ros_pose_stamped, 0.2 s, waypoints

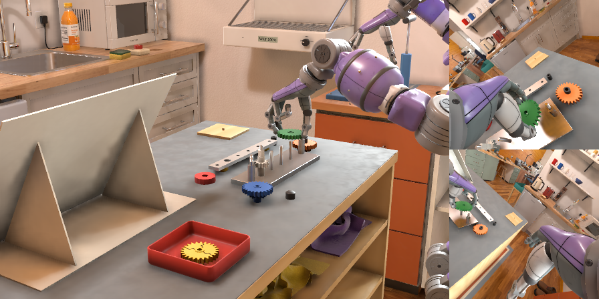R 353 39 215, 0 0 -100, 100 0 0, 96, tips 15 -12 123, 21 106 124, 4 106 125, -13 107 122. L 507 338 85, 1 1 -100, -96 29 -1, 57, tips 15 -9 124, 24 -81 125, 6 -81 125, -10 -43 55. Base. Camera 208 1703 489, 31 -90 -31, -95 -32 -1
right_pose: {position: {x: 0.3530, y: 0.0386, z: 0.2149}, orientation: {x: -0.707, y: -0.707, z: 0.000, w: 0.000}}
right_gripper: {position: 0.0960}
right_thumb: {thumb_x: 0.0149, thumb_y: -0.0120, thumb_z: 0.1231}
right_index: {index_x: 0.0211, index_y: 0.1056, index_z: 0.1242}
right_middle: {middle_x: 0.0040, middle_y: 0.1063, middle_z: 0.1253}
right_ring: {ring_x: -0.0125, ring_y: 0.1067, ring_z: 0.1216}
left_pose: {position: {x: 0.5067, y: 0.3377, z: 0.0854}, orientation: {x: -0.597, y: 0.802, z: 0.000, w: 0.005}}
left_gripper: {position: 0.0565}
left_thumb: {thumb_x: 0.0150, thumb_y: -0.0092, thumb_z: 0.1245}
left_index: {index_x: 0.0240, index_y: -0.0805, index_z: 0.1254}
left_middle: {middle_x: 0.0061, middle_y: -0.0809, middle_z: 0.1250}
left_ring: {ring_x: -0.0098, ring_y: -0.0429, ring_z: 0.0554}
base: {forward: 0.0000, left: 0.0000, turn_left: 0.000}

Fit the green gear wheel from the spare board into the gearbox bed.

right_pose: {position: {x: 0.3534, y: 0.0383, z: 0.2150}, orientation: {x: -0.707, y: -0.707, z: 0.000, w: 0.000}}
left_pose: {position: {x: 0.5034, y: 0.3408, z: 0.0794}, orientation: {x: -0.597, y: 0.802, z: 0.001, w: 0.002}}
left_gripper: {position: 0.0415}
left_thumb: {thumb_x: 0.0160, thumb_y: -0.0247, thumb_z: 0.1235}
left_index: {index_x: 0.0230, index_y: -0.0723, index_z: 0.1247}
left_middle: {middle_x: 0.0063, middle_y: -0.0739, middle_z: 0.1235}
left_ring: {ring_x: -0.0098, ring_y: -0.0430, ring_z: 0.0553}
